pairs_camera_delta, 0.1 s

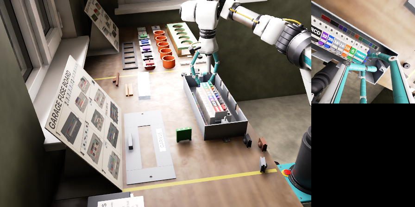R 208 -85 1167, 6 83 55, -11 -55 83, 46, tips 0 39 171, 21 12 200, -21 12 199. Base. Camera 666, -6 -83 -56

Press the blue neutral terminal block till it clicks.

position x=+0 y=+8 z=+3 thumb thumb_x=+0 thumb_y=+0 thumb_z=+0 index index_x=+1 index_y=+0 index_z=+0 middle middle_x=-1 middle_y=+0 middle_z=+0 | base forward=+0 left=+0 turn_left=+0.0
